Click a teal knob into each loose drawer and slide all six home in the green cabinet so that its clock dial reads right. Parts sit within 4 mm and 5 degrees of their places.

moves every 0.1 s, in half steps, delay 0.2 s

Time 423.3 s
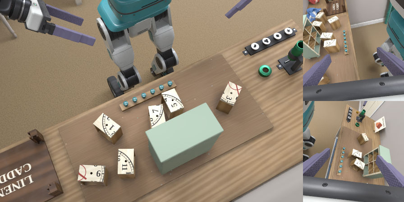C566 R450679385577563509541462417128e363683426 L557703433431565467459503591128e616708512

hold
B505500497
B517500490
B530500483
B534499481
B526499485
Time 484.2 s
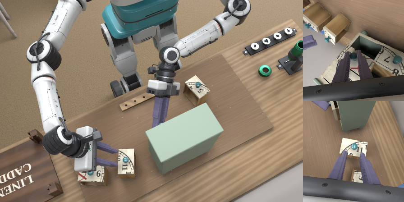C566 R466749305546589503505501400034e413697375 L504755331484555418566567532020e575708430

hold
hold
hold
R527520502498502499500 L500500500500500500515
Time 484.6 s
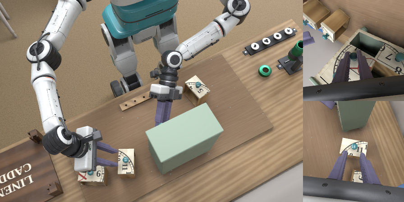C566 R466749305546589503505501400034e413697375 L505755329484555418566567532020e575708430

R549538504
R547546503
R534540501501500498500
R516524501
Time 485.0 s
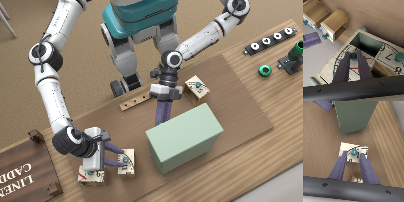C566 R473755305546589502504500400034e415700374 L505755329484555418566567532035e575708430

R504508499
R500500500
R500500500500500500465 L500500500
hold
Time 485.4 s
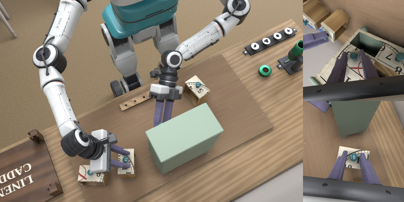C566 R476759306547588502504500400034e416701374 L505755329484555418566567532035e575708430

hold
hold
hold
hold
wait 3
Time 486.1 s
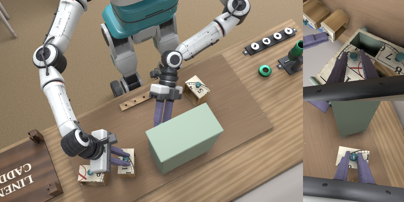C566 R476759306547588502504500400019e416701374 L505755329484555418566567532035e575708430

hold
R499478508498502499500e477486507 L499488529505498504500
R500460519496502494500 L498476558514496509500
R497454535492506487500 L506466576522494516500
R496464551490510480500 L517466583533490521500
R496472564485512474500 L527468583540488526500
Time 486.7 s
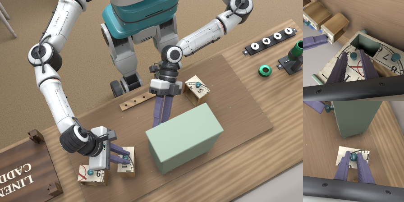C566 R476753308550587499502497400019e406700377 L505751337483559421562568538035e581705432

R499474573485514470500 L537468578541488528500
R499480578484514467500 L548472573543488529500
R501484578482516467500 L553474570543486529500
R505486575482516467500 L556476567543484529500
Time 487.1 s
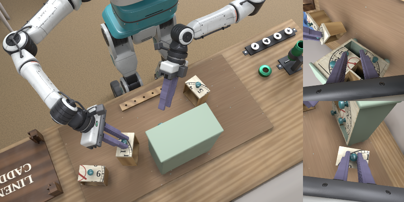C566 R475747322564575483490486401019e381700395 L512744355476575439545564562035e592700438

R507490574484516467500 L557474563542484531500
R510494571484516467500 L558474559542484531500
R514494566484516467500 L559476557542484531500
R514494553484514472500 L551478549535486527500
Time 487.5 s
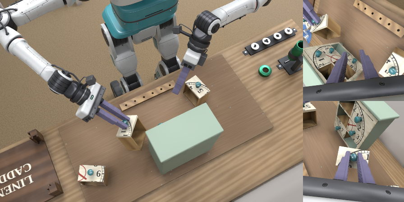C566 R476745337576556467475478406019e370695410 L522739367465584458526552582035e600699445

R516494541487512477500e496482511 L542480537527488521500e517502518
R516496535490510480500e503488497 L537482533523490518500e519508525
R521496539489512477500 L544478540527488521500
R530494544484516472500 L555472550534486526500
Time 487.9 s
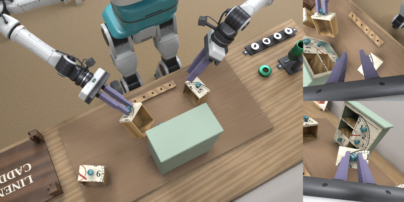C566 R479744350581533451458474413019e366689417 L534734379451584477507530595035e608701454

R537494546484518467500 L559466551533486528500
R542494544484520467500 L554468547528486524500
R547492537482520467500 L537476533520490517500
R551490530482522467500 L516488516
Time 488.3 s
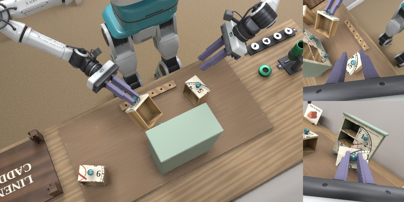C566 R486743360579509439442475422019e370701410 L546727389437577490493507599035e614702463

R558488521482524465500 L501498503504500501500
R566486516480524464500
R573482509480524464500
R575476504482522467500
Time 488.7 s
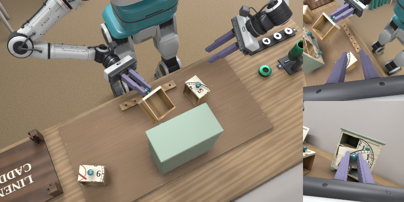C566 R498742366565480427424483437019e388732402 L549725392433574493489500599035e614702464

R568476497484520472500
R555482493489516477500e601554502
R536488493492510485500 L500500500
R516494497
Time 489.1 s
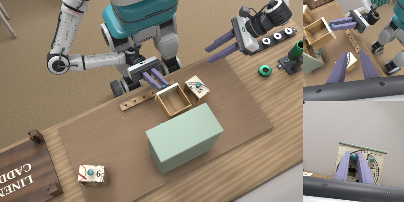C566 R513737366545457422412494453019e413752403 L549725392433574493489500599035e614702464

R503498499
hold
hold
hold
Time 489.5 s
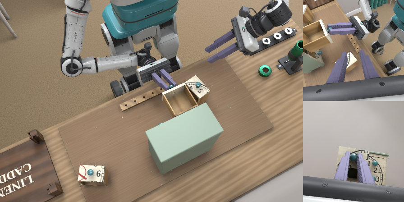C566 R516736365540453421411497455019e416753403 L549725392433574493489500599035e614702464

R503498492498500499500
R508496484497500501500
R512496477497500501500
R513498475
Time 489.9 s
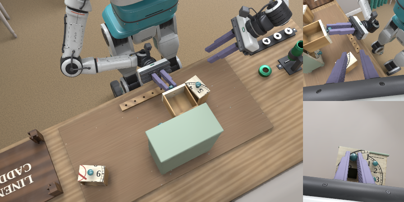C566 R517736363541453422411497456019e417753402 L549725392433574493489500599035e614702464

R508500484
hold
hold
hold
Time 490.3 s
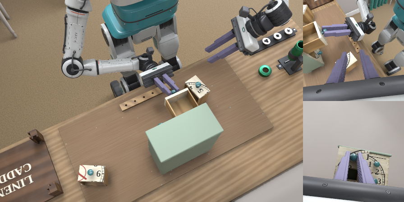C566 R518736360541452422411496456019e418753401 L549725392433574493489500599035e614702464

hold
R509500484
R518500466
R524498453
R526500447
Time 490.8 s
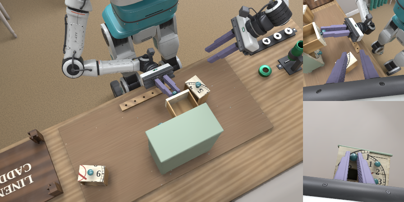C566 R520736356541452422411496455019e420752400 L549725392433574493489500599035e614702464

R526500446 L500500500
R525500449e525488481
R520498458e521488482
R517500468
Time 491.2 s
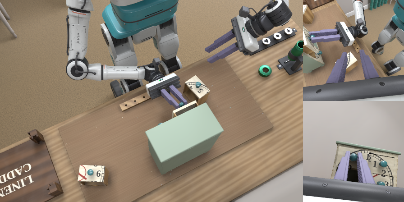C566 R525736346541452422410496456019e424751398 L549725392433574493489500599035e614702464

R511500478
R506498487
hold
R501500498
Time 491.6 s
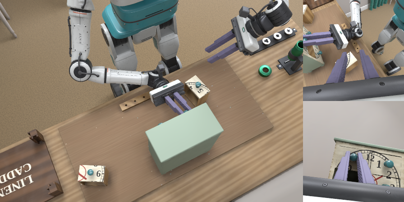C566 R529736339541452422410496456019e428750395 L550725392433574493489500599035e614702464

hold
hold
R501500498500500500515
hold
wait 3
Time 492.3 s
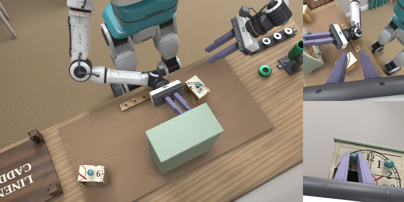C566 R529735339541452422411496455032e428749395 L549725392433574493489500599035e614702464

R499502502
R495506515502496501500
R486514537505490504500
R481522551512480508500
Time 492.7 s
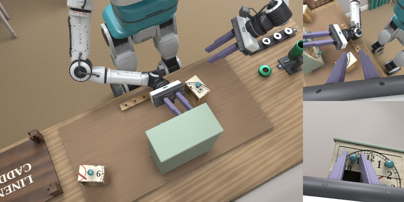C566 R528736340542453422411497454034e427750395 L550725392433574493489500599035e614702464

R488524555521468513500
R498526556525460521500
R505526556527460528500
R508524553525462532500e432436482
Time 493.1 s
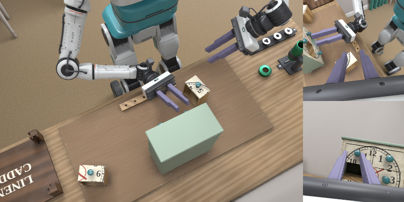C566 R526741352562469428424496436034e411744395 L549725392433574493489500599035e614702464

R508522553525466533500e446432480
R509518549524470535500
R507514549522476537500
R506512546522480537500
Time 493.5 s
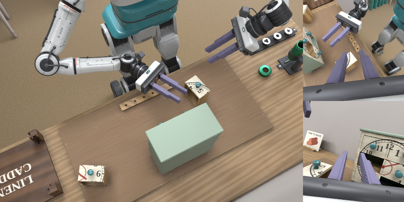C566 R528746364583500444444493417034e399730391 L549725392433574493489500599035e614702464

R505510542522484537500
R505508542520488534500
R504508544522492537500
R506510544523494539500
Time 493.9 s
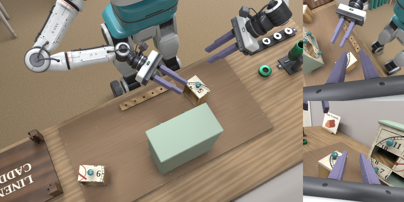C566 R529748373585530457457494410034e399717385 L549725392433574493489500599035e614702464

R510512546525496540500
R517514537523498537500
R524518523520500534500
R522516511515500524500
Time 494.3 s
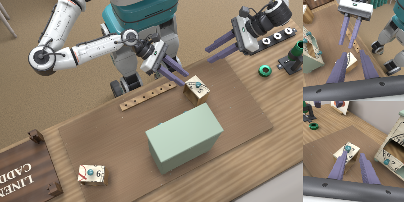C566 R531750382573559467461497408034e413705375 L549725392433574493489500599035e614702464

R511508506509500511500
hold
hold
hold
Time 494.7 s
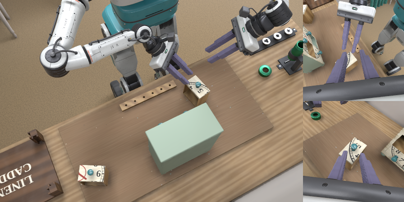C566 R534752384566570472461500408034e421701373 L549725392433574493489500599035e614702464

R527510488
R554520478
R554530478
R539530485
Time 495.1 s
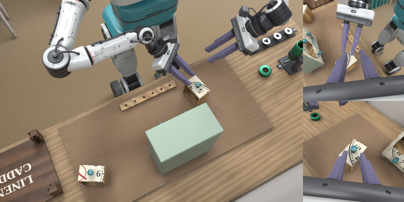C566 R540754381566569472461500408034e426702372 L549725392433574493489500599035e614702464

R520518492
hold
hold
R499500502501500498465
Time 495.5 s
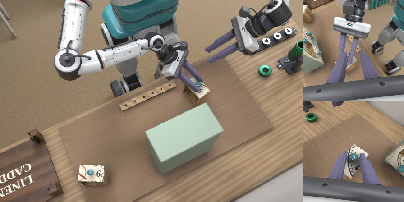C566 R545758379566569472461500408034e431704372 L549725392433574493489500599035e614702464

hold
R500500500
hold
hold
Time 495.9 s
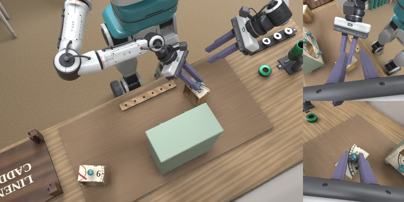C566 R545758379567569472461500408020e430705372 L549725392433574493489500599035e614702464

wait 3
R496478501492496497500
R490456499485488495500
R477450492473480491500
R463460486461474489500
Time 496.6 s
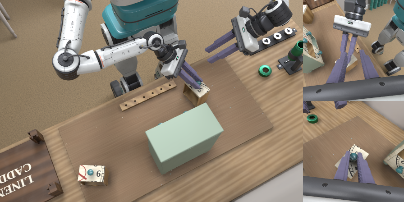C566 R544753379569566471465496407019e428703372 L550725392433574493489500599035e614702464

R453476484455474489500
R446492484454474491500
R445502488453476495500
R444508490451478496500
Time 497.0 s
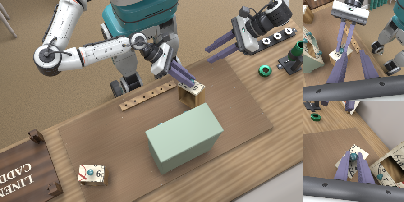C566 R534748376579551466482467407019e410703376 L549725392433574493489500599035e614702464

R446514491451480501500
R448520491451480503500
R451522490449480506500
R449526487451482509500
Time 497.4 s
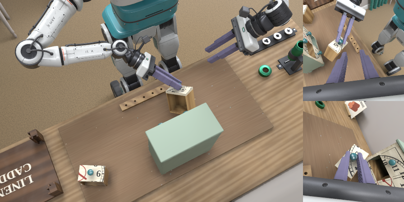C566 R522751374585537463496435424019e393706385 L549725392433574493489500599035e614702464

R452528486452482511500
R453530484451482513500
R451530482451484515500
R453530478452484518500
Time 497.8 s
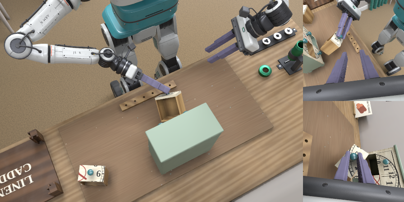C566 R511757371588531463511412453019e383707394 L549725392433574493489500599035e614702464

R454532472453482520500
R454532468453482522500
R458532463455482523500
R463530458458482524500
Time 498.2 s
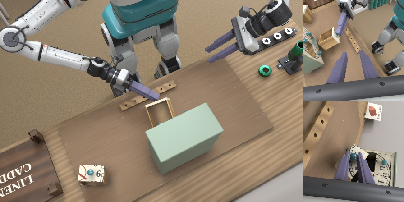C566 R501764366588531463529405490019e377706400 L550725392433574493489500599035e614702464

R473524455465482524500
R482518458472486520500
R492508474484492511500
R499502491
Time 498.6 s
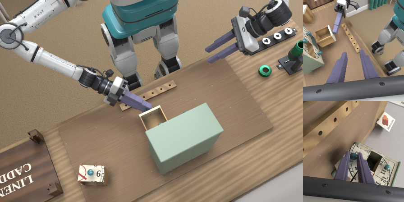C566 R495770357586537466545413519019e377705401 L549725392433574493489500599035e614702464

R500500500498500499500
hold
hold
hold
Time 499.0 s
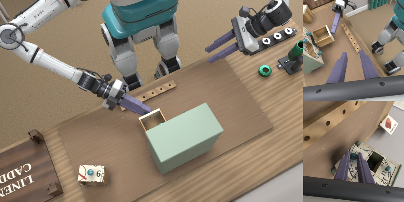C566 R495770355586537466546414522019e377705401 L549725392433574493489500599035e614702464

hold
hold
R502498501
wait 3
R503498492498500499500
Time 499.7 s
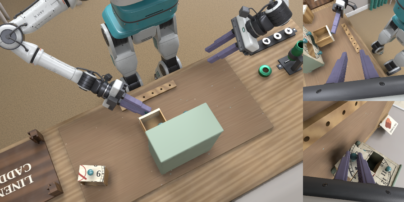C566 R495770356586537466546414522019e377705401 L549725392433574493489500599035e614702464

R508498484
R512498477
R513498475498502499500
R508498484
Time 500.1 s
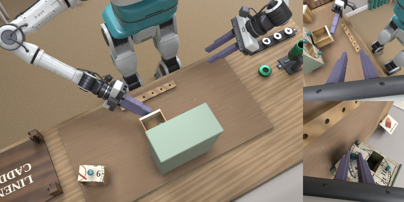C566 R496770353586537466546414523019e378706399 L549725392433574493489500599035e614702464

hold
hold
hold
R508500484
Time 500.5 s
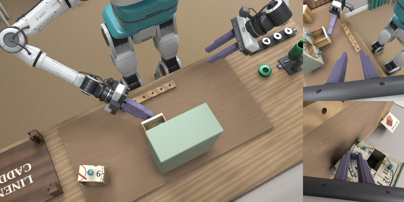C566 R497770350586537465546414523019e379706398 L549725392433574493489500599035e614702464

R518500466e520500477
R524500453
R525498445
R525498445
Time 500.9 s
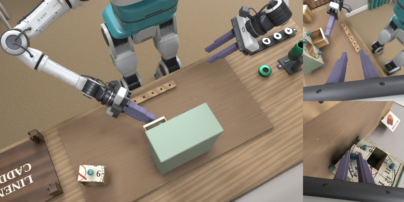C566 R501770344586536465546414523019e383707394 L550725392433574493489500599035e614702464

R524500447
R521500456
R515498467
R509498478
